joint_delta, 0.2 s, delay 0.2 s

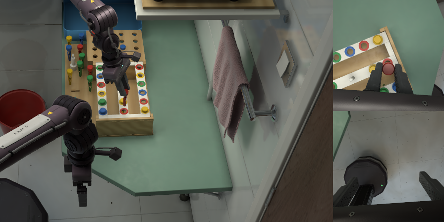R joints 140 61 -134 117 -82 20 139, 419 -309 1062, 0 0 -100, 0 -100 0, 110. L joints 91 42 -101 98 -63 -10 119, 559 137 948, 31 -15 -94, -44 -90 0, 21. Torso joints 763. Base. Camera 446 -1114 2317, 14 64 -76, 99 -10 9

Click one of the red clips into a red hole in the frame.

R500499500500500500500500 L480499493491521489483479 B500500500
